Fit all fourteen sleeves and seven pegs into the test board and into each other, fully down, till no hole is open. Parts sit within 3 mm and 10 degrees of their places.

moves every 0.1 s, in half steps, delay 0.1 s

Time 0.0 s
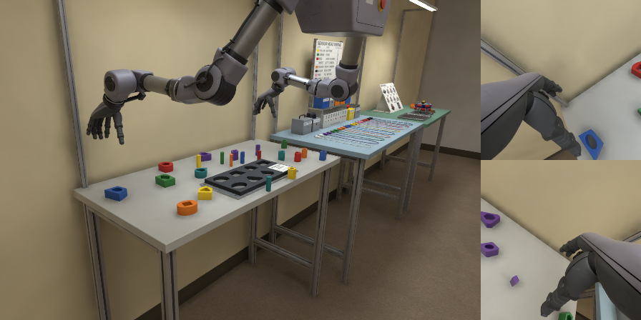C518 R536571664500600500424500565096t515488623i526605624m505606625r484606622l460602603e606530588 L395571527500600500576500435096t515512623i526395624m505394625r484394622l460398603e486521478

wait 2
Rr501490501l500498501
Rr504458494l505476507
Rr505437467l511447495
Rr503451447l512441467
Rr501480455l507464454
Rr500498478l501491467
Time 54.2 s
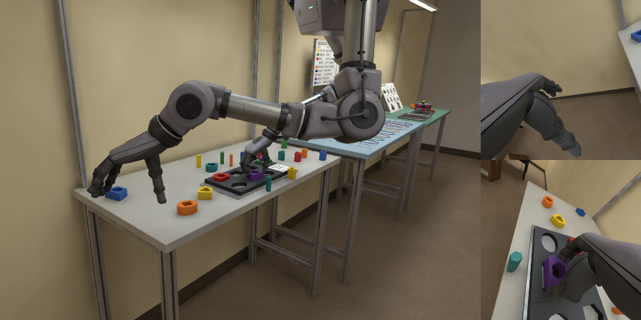C518 R520609555501600498406500466052t516512624i523579626m505579625r488543556l472540551e608515558 L451567402488599496599511488096t515512623i526395624m505394625r484394622l460398603e559529413

R500510500
R500510500
R500510500
R500510500
R500510500
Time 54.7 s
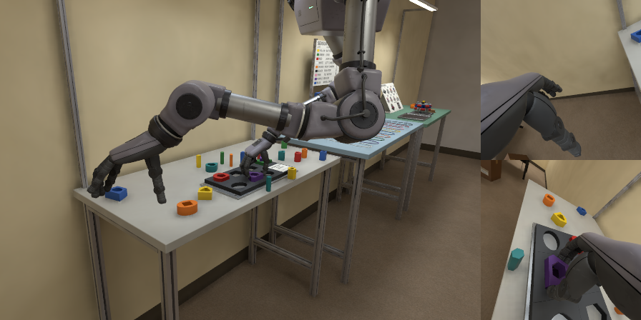C518 R520612555501600498406500466052t516512624i523579626m505579625r488543556l472540551e607516558 L451567402488599496599511488096t515512623i526395624m505394625r484394622l460398603e559529413

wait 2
R500500500t502529494i499485497m500486496
Rt501511499i500494499m500494499
Rt500499500i500501500m500500501
R500500500m500501500
Ri500501500
Rt500501500i500501500m500501499
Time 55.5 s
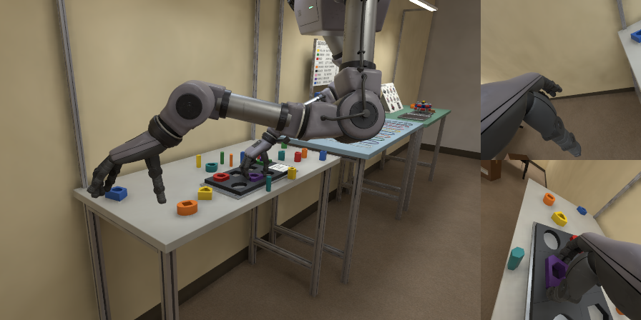C518 R520612555501600498406500466057t516509624i524581626m505580625r488543556l472540551e606516558 L451567402488599496599511488096t515512623i526395624m505394625r484394622l460398603e559529413

Rt500499500i500502500m500503500
R500498500t500495500i501506500m500507500r500499502l500499502
R499486502t500493500i501508500m500508500r500499505l501498505
R496470507t500496500i500505500m500505500r500499505l501498506
R488452528500504500500t499500500r500499505l500499505
R477444551501506503500r500499504l500500504
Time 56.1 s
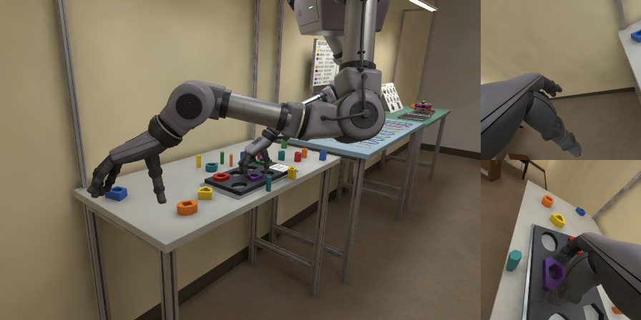C518 R520608556501600498406500466070t516503624i524589626m505589625r488542561l473538556e608515559 L451567402488599496599511488096t515512623i526395624m505394625r484394622l460398603e559529413

R462452579500510504500r500498504
R453470602500512504500r500499503
R448486612500514504500
R446494616500514504500
R446500616500514504500
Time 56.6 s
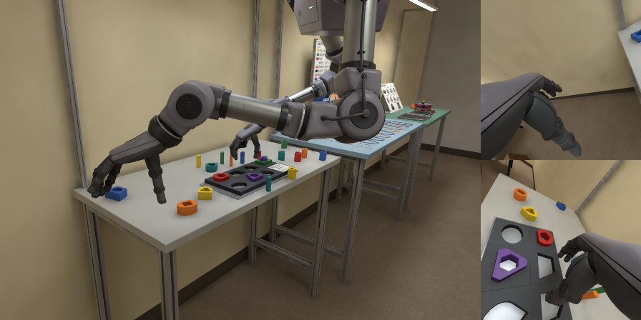C518 R509600579497600498403497476069t515505624i524589626m505589625r489540566l473538559e605512582 L451567402488599496599511488096t515512623i526395624m505394625r484394622l460398603e559529413

R446500612502514505500
R452500599502512505500
R461500586502510505500
R474502561501508503500
R483502538501506503500
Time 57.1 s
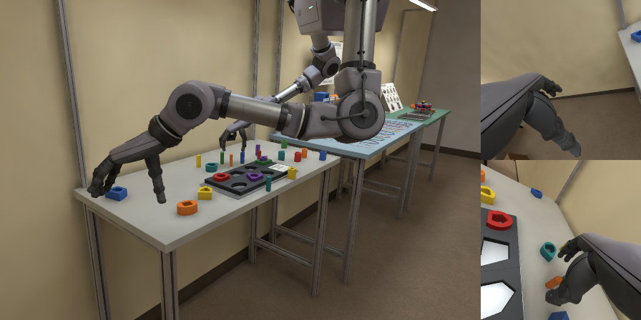C518 R497599605494600498401493486069t515505624i524589626m505589625r489540566l473538559e591508604 L450567402488599496599511488096t515512623i526395624m505394625r484394622l460398603e559529413

R491502518
hold
hold
hold
hold
R500506500t500502500i500499500m500498500
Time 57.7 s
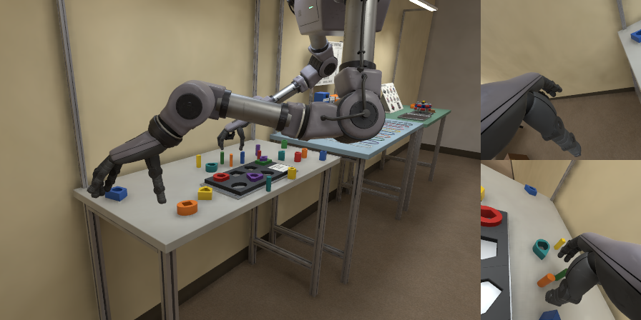C518 R495600608493600499401493488069t515505624i524589626m505589625r489540566l473538559e589507606 L451567402488599496599511488096t515512623i526395624m505394625r484394622l460398603e559529413

R500510500t500506500i500496500m500495500
R501518498501500498500t500509500i499492500m500492500
R500522500t500510500i499490500m500490500
R500526500t500510500i499490500m500489500
R500526500t500504500i500498500m500498500
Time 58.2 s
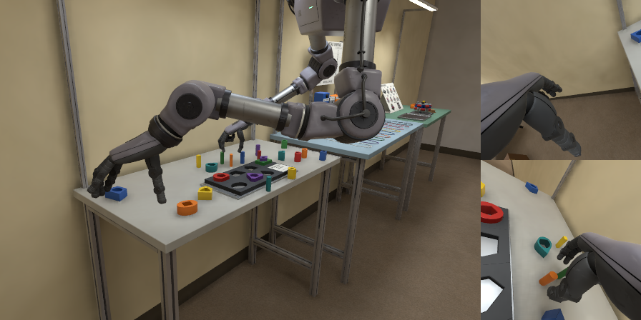C518 R495603608493600499401493488053t515513624i524581626m505581625r489540566l473538559e588510604 L451567402488599496599511488096t515512623i526395624m505394625r484394622l460398603e559529413

R500520500t501515498i500493499m500494498r500500498l500500498
R498512499t500499500i500497500m500498500r500499500l500499500
R500506500t500498500i500499500m500500501r500500501
Rt500496501i500501500m500500501r500500501
Rl500500501
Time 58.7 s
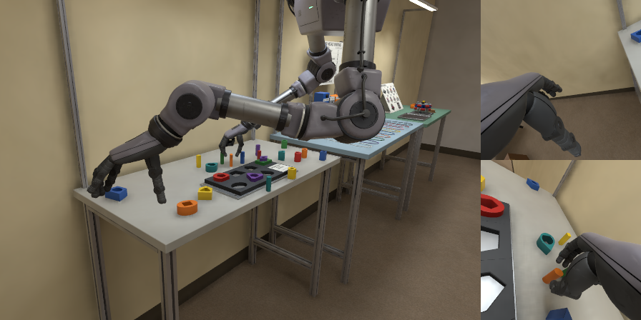C518 R495607608493600499401493488038t515520624i523573625m505574625r489540566l473537559e586512601 L451567402488599496599511488096t515512623i526395624m505394625r484394622l460398603e559529413

Rt500501500i500499500
Rt500502500i500499500m500498500
Rt500505500i500495500m500495500
Rm500495500
Rt500505500i500495500m500495500
Rt500504500i500495500m500495500
Rt500504500i500495500m500495500
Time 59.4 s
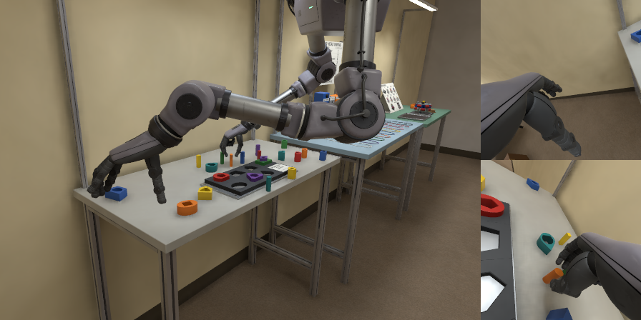C518 R495608608493600499401493488028t515525624i522569625m505568625r489540566l473537560e586512601 L451567402488599496599511488096t515512623i526395624m505394625r484394622l460398603e559529413

Rt500504500i500495500m500495500
Rt500505500i500495500m500495500
Rt500505500i500495500m500495500
Rt500505500i500495500m500495500
Rt500505500i500495500m500495500
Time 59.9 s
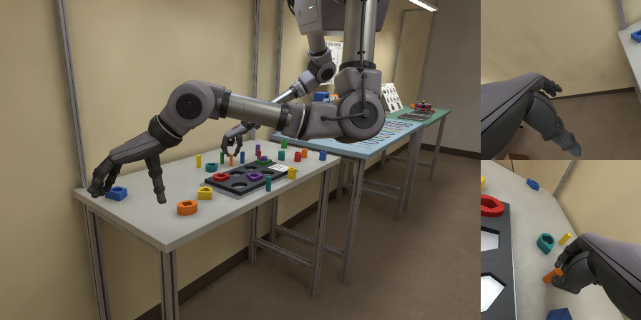C518 R495607608493600499401493488013t515532625i522561625m505560626r489540566l473537560e586512601 L451567402488599496599511488096t515512623i526395624m505394625r484394622l460398603e559529413

Rt500503500i499495500m500494500
Rt500506498i500497499m500497498
Rt501517494i499493497m500494496r500500498l500500498
Rt503527488i499489494m500490493r500500497
Rt503528487i499487494m500488493r500500497l500500497
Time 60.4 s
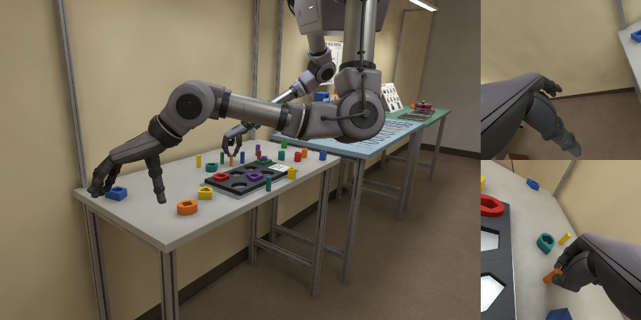C518 R495607608493600499401493488007t515535624i521557625m505556625r489540566l473537559e586512601 L451567402488599496599511488096t515512623i526395624m505394625r484394622l460398603e559529413

R500496500t503527488i499486494m500487493r500500497
R500484500t503526489i499485494r500500497l500500498
R500466500r500500497l500500498
R502442501r500500497l500500498
R504426500498504499500
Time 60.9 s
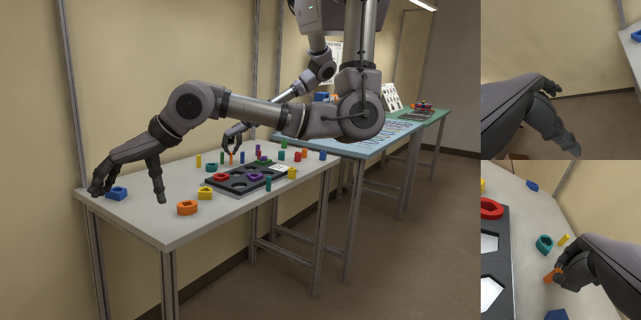C518 R495604608493600499401493488005t515536624i521558625m505556625r489540560l473537555e588510603 L451567402488599496599511488096t515512623i526395624m505394625r484394622l460398603e559529413

R522436500498516499500r500501497l500501498
R543456495500528500500
R561474490500538500500
R571488489500546500500r500501499l500501498
R577498490499550502500
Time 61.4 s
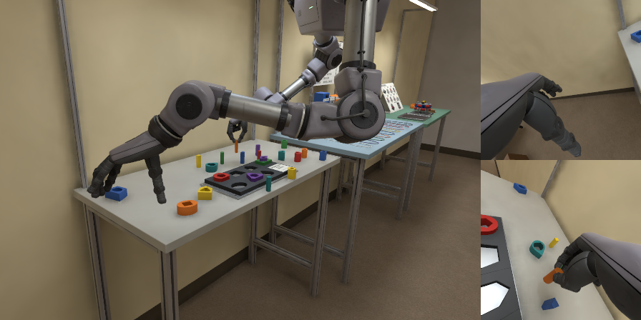C518 R503590607494600501400494505005t515537624i521558625m505556625r488541557l473538553e597498610 L451567402488599496599511488096t515512623i526395624m505394625r484394622l460398603e559529413

R583502490499554502500
R589500491499560502500
R585500491499558502500r500501500l500501499
R572502491500548500500
R552506495498534499500
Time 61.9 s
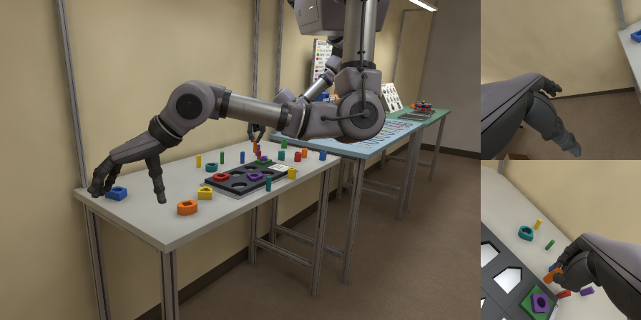C518 R524590605494600503414493551005t515537624i521558625m505556625r488542556l472539551e611494599 L451567402488599496599511488096t515512623i526395624m505394625r484394622l460398603e559529413

R533512497498522499500
R516512499
R504506500501504498500
hold
hold
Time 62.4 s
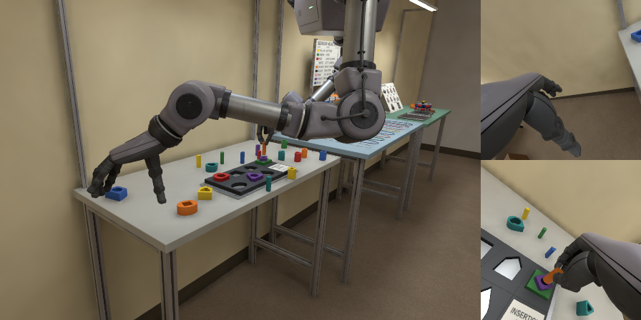C518 R532592604495600504425494566005t515537624i521558625m505556625r488543556l472540550e616494592 L451567402488599496599511488096t515512623i526395624m505394625r484394622l460398603e559529413

hold
R500504500499492502500
R501506503496484503500
R501510503497486501500
R499510502
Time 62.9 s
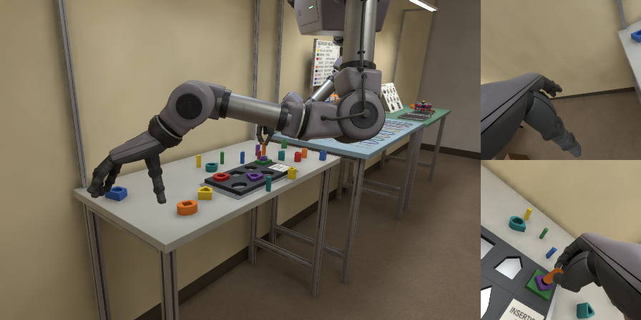C518 R532592605494600503422494562005t515537624i521558625m505556625r488543556l472540550e615493594 L451567402488599496599511488096t515512623i526395624m505394625r484394622l460398603e559529413

R499512497500498500500
R500512500
R502512501
R500512500
R500512500
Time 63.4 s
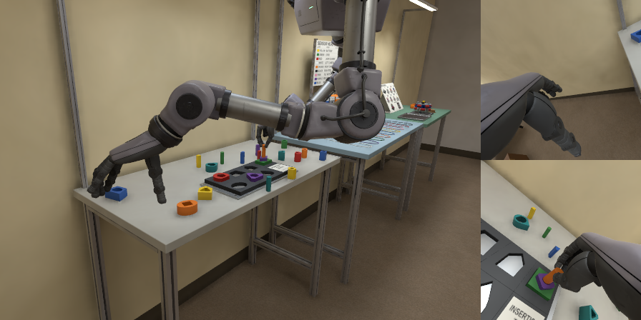C518 R532595605494600503420494559005t515537624i521558625m505556625r488543556l472540550e614495594 L451567402488599496599511488096t515512623i526395624m505394625r484394622l460398603e559529413

R500512500
R500510500
R500510500
R500512500
R500512500
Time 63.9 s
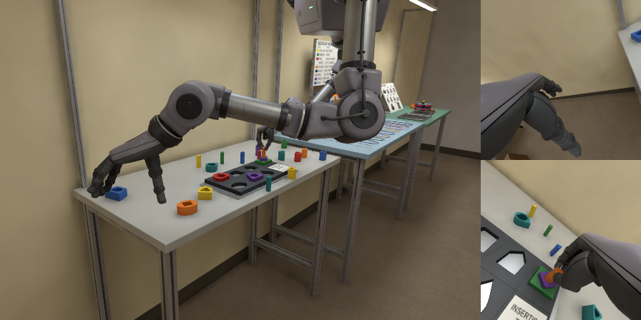C518 R532598605494600503420494560005t515537624i521558625m505556625r488543556l472540550e614497593 L451567402488599496599511488096t515512623i526395624m505394625r484394622l460398603e559529413

R500512500
R500512500
R500512500
R500510500
R502510501
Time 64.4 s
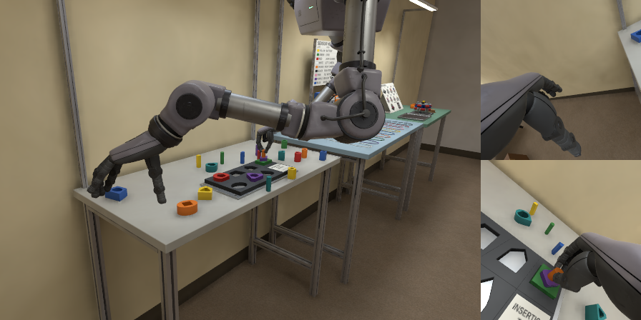C518 R532601605494600503420494560005t515537624i521558625m505556625r488543556l472540550e613499591 L451567402488599496599511488096t515512623i526395624m505394625r484394622l460398603e559529413

R500512500
R500512500
R500512500
R500510500
R500512500
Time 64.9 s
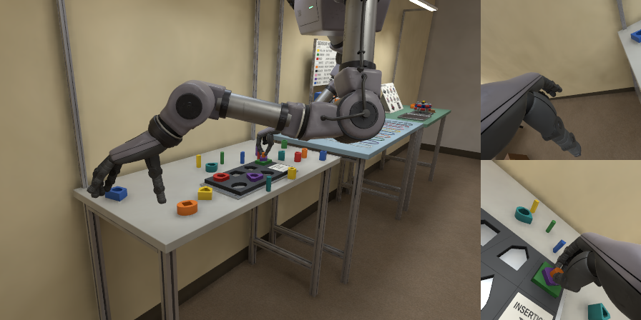C518 R532604605494600503420494559005t515537624i521558625m505556625r488543556l472540550e612501590 L451567402488599496599511488096t515512623i526395624m505394625r484394622l460398603e559529413

hold
hold
Rt504526489i499484494m500487494
hold
Rt504522491i499487495m500489495
Rt501510497i500495498m500495498
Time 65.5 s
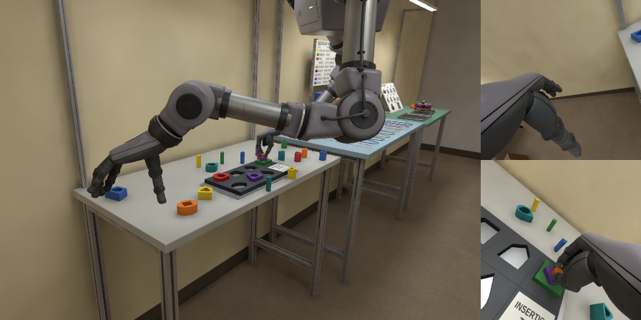C518 R532606605494600503420494559005t515536624i521557625m505556625r488543556l472540550e611502590 L451567402488599496599511488096t515512623i526395624m505394625r484394622l460398603e559529413

R500498500t499500500i500501500m500501500
Rt499500500
Rt500500499i500501500m500501500
Rt500500499m500501499
Rt500498499i500502499m500502499
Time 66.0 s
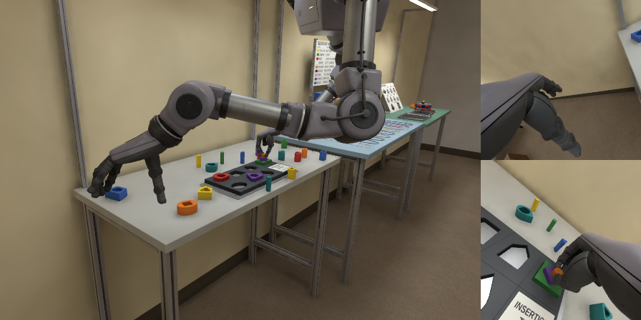C518 R532605605494600503420494559010t515534624i522559625m505558625r488543556l472540550e611502590 L451567402488599496599511488096t515512623i526395624m505394625r484394622l460398603e559529413

Rt500494500i501506500m500507500r500499502l500499502
Rt500491500i501509500m500510500r500499505l500499504
R494490499500498500500t500490501i501511501m500511501r500497506l500499505
R486478497500496500500t500489500i501511500m500511500r500498506l500499505
R460476491500488500500t500489500i501511500m500511500r500499505l500499504
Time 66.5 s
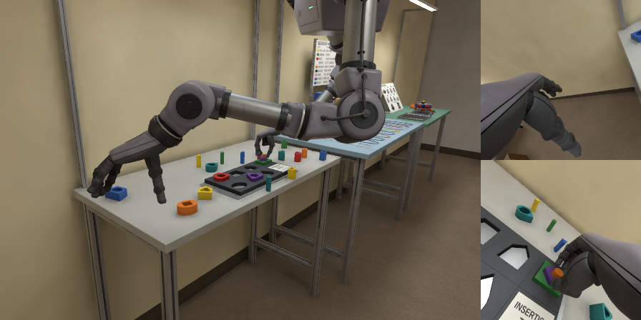C518 R531605605494600503420494559028t515525624i522569625m505568625r488541561l473539554e611502590 L451567402488599496599511488096t515512623i526395624m505394625r484394622l460398603e559529413

R431482485501480498500t500489500i501511500m500511500l500499503
R399490478499474497500t500489500i501510500m500510500l500499502
R383496475500470496500
R373498472502466496500t500496500l500500501
R376498471502464496500
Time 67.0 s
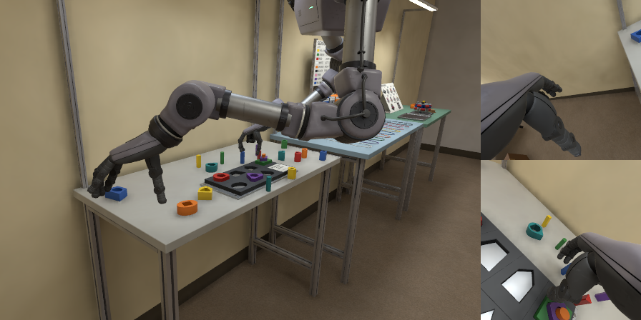C518 R513601601496600501410496544061t515509624i524585625m505585625r489540566l473537559e604509588 L451567402488599496599511488096t515512623i526395624m505394625r484394622l460398603e559529413

R375500473500464496500
R375500473500464496500
R392506475500470496500
R414518479499476497500
R445526488499484497500
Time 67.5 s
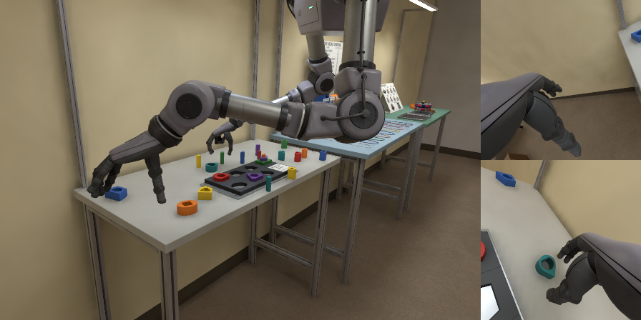C518 R481602593499600500401499516063t515508624i524586625m505585625r489540566l473538559e582524584 L450566402488599496599511488096t515512623i526395624m505394625r484394622l460398603e559529413

R473528495500492500500
R494522499
hold
hold
hold
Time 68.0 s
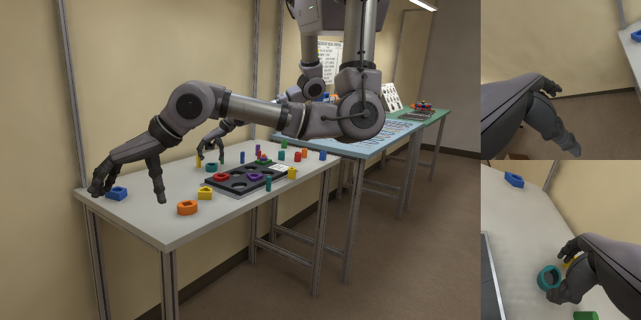C518 R474607592500600499400500508063t515508624i524586625m505585625r489540566l473538559e573528581 L451567402488599496599511488096t515512623i526395624m505394625r484394622l460398603e559529413

R500500500
hold
hold
R500506500
R500512500501500498500
R500520500
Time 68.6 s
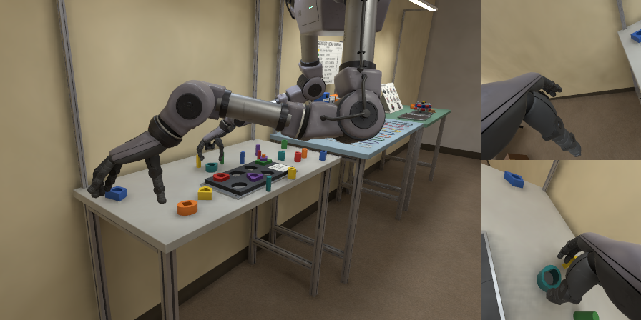C518 R474608592500600500400500508063t515508624i524586625m505585625r489540566l473538559e573528581 L451567402488599496599511488096t515512623i526395624m505394625r484394622l460398603e559529413

R500524500
R500526500
R501522498
R501516498
R500510500
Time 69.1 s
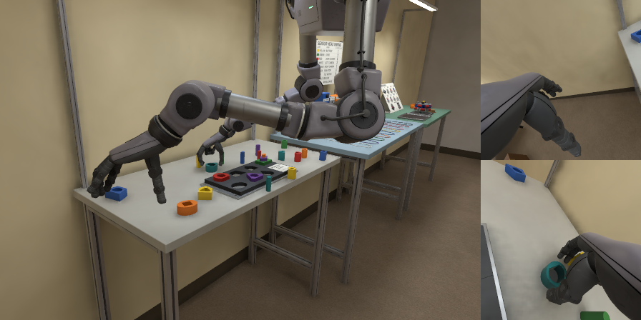C518 R474613592500600500400500508063t515508624i524586625m505585625r489540566l473538559e570529578 L451567402488599496599511488096t515512623i526395624m505394625r484394622l460398603e559529413

R499506502
hold
R500500500
hold
Rt500504500i500497500m500497500
Rt500507500i500495500m500495500
Rm500495500
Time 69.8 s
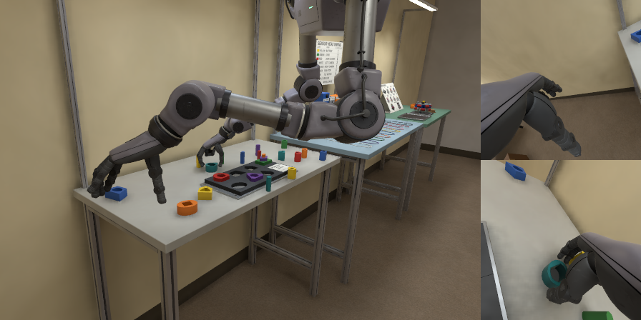C518 R474614592500600500400500508059t515510624i524584625m505584625r489540566l473538559e569530578 L451567402488599496599511488096t515512623i526395624m505394625r484394622l460398603e559529413

Rt500505500i500495500m500495500
Rt500504500i500495500m500495500
Rt500504500i500495500m500495500
Ri500495500m500495500
Ri500499500m500499500
Rt501516498i500493499m500494498r500500499l500500498
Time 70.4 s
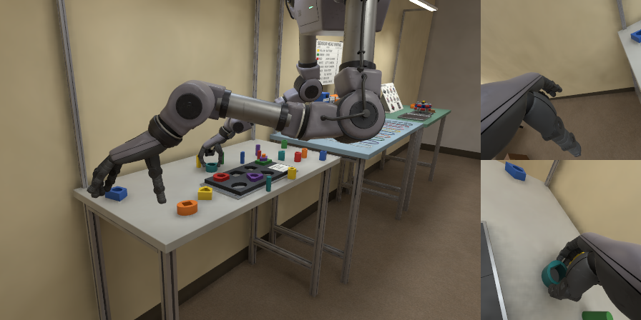C518 R474614592500600500400500508046t515515624i523576626m505576625r489540566l473538559e569530578 L451567402488599496599511488096t515512623i526395624m505394625r484394622l460398603e559529413

Rt502529493i499487497m500488496r500500497
R500494500500498500500t503534490i499483496m500484495l500500497
R503480499r500500497
R510462498500494500500t504534490i499481496m500482495r500500497l500500498
R523444494500482500500t504533490l500500498
R542434488500468500500r500500497l500500498
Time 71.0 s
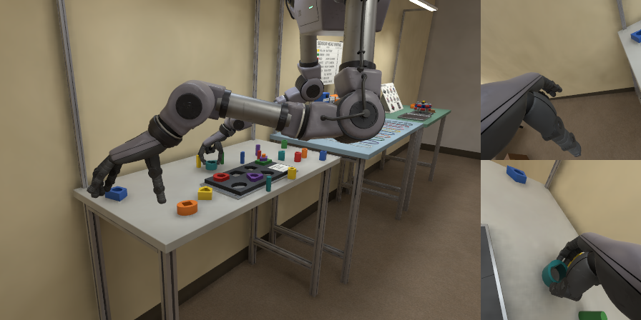C518 R475611591500600500400500506042t514519624i523576625m505576625r489540561l473538556e572529580 L450566402488599496599511488096t515512623i526395624m505394625r484394622l460398603e559529413

R561442481500454500500
R575456475498442499500r500501497l500501498
R581474473498436499500
R582484474498434499500
R582494474498436499500t505534489r500501499l500501498
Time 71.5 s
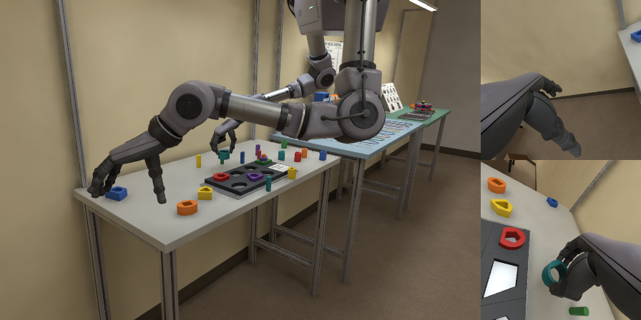C518 R490598587500600501406500465042t514518624i523576625m505575625r488541557l473538553e586517595 L451567402488599496599511488096t515512623i526395624m505394625r484394622l460398603e559529413

R584498475498436499500
R582500474498436499500
R581500476499436497500
R580500475499436497500
R581502476498438499500
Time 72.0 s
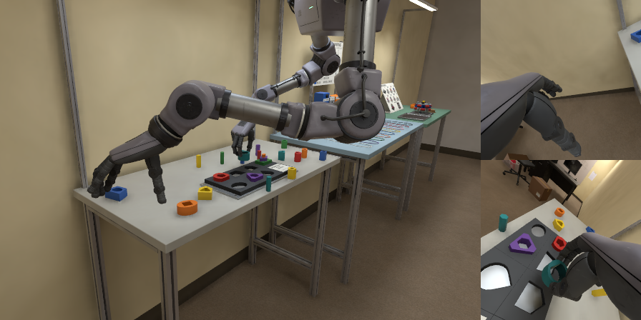C518 R511597580500600501439501421042t515519624i523576625m505575625r488542556l472539551e592505607 L451567402488599496599511488096t515512623i526395624m505394625r484394622l460398603e559529413

R583506473498436499500
R580514475498438499500
R567528478499448497500
R547538486499462497500
R527538491499478497500
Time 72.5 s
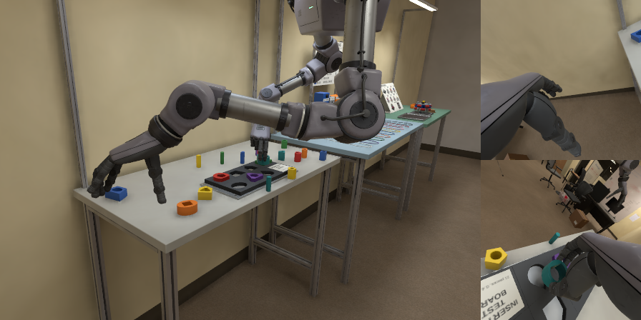C518 R531600574499600500487500401042t515518624i523576625m505575625r488542556l472539551e595503606 L451567402488599496599511488096t515512623i526395624m505394625r484394622l460398603e559529413

R513530497
R504516500500498500500
hold
hold
hold
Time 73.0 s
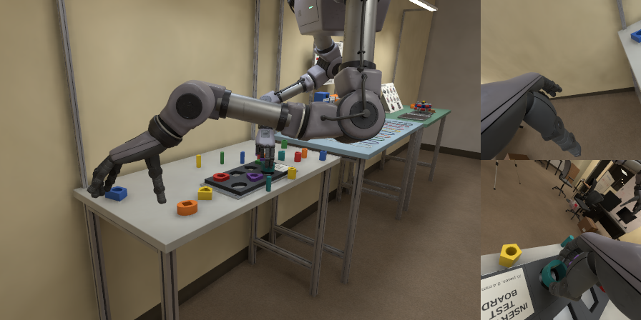C518 R534606573500600500497500400042t515518624i523576625m505575625r488542556l472539551e595508600 L451567402488599496599511488096t515512623i526395624m505394625r484394622l460398603e559529413

R497504501
R497508501
R498510499
R500510500
R500510500
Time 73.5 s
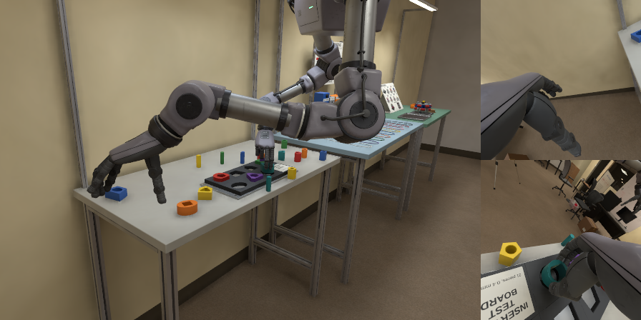C518 R534607573500600500497500400042t515518624i523576625m505575625r488542556l472539551e595509599 L451567402488599496599511488096t515512623i526395624m505394625r484394622l460398603e559529413

R500512500
R500512500
R500512500
R500510500
R500510500
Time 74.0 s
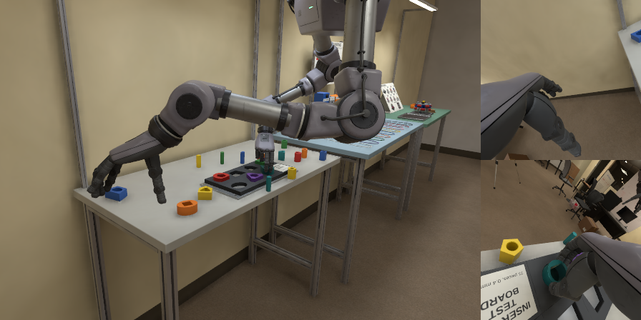C518 R534610573500600500497500400042t515519624i523576625m505575625r488542556l472539551e594511597 L451567402488599496599511488096t515512623i526395624m505394625r484394622l460398603e559529413

R500510500
R500512500
R500508500
hold
R500502500
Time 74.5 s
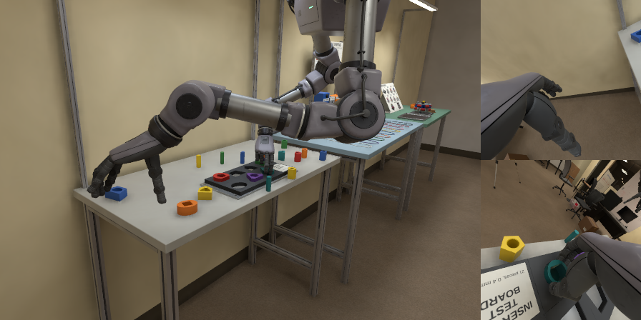C518 R534612573500600500497500400043t515518624i523576625m505576625r488543556l472540551e593513595 L451567402488599496599511488096t515512623i526395624m505394625r484394622l460398603e559529413

hold
Rt503529492i499484497m500485495r500501500l500501500
R500500500t501513498i500493499m500494498
Rt500499500i500501500m500500501r500499500l500499500
Rm500501500r500499500l500499500
Ri500501500
Rt500500499m500501500
R500498500t500498500i500502500m500502500
Rt500494500i501506500m500506500r500500502l500500502
Rt500492500i501508500m500508499r500499505l500499505
R500490500t500495500i500505500m500504500r500498506l500499505
R500474500t500499500i500501500r500499506l500499505
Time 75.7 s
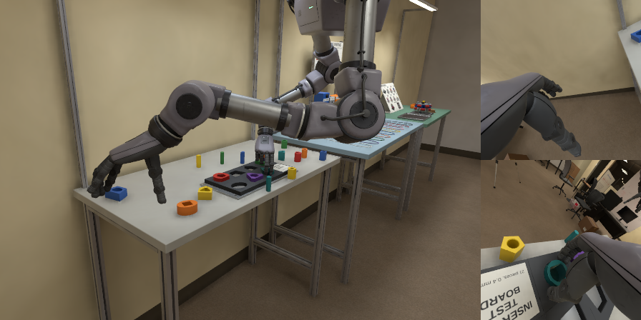C518 R534612573500600500497500400060t515510624i524585625m505584625r488541560l473538554e593513595 L451567402488599496599511488096t515512623i526395624m505394625r484394622l460398603e559529413

R499450502i500498500r500500505l500499504
R499432502r500500503
R500436500
R501454498
R501476498
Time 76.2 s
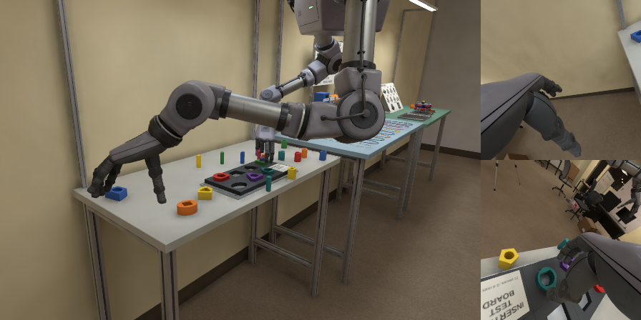C518 R534599573500600500497500400059t515510624i524584625m505584626r489540566l473537559e596504604 L451567402488599496599511488096t515512623i526395624m505394625r484394622l460398603e559529413

hold
hold
hold
B500500501
B500500508
B500500519
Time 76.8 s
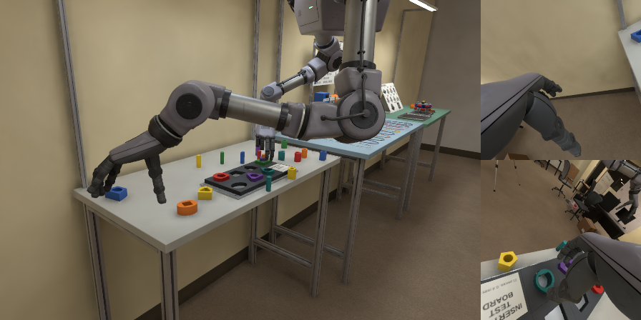C518 R534597573500600500497500400059t515510624i524584625m505584626r489540566l473537559e596501607 L451567402488599496599511488096t515512623i526395624m505394625r484394622l460398603e559529413

B500500531
B500500542
B500500553
B500500561
B500500570
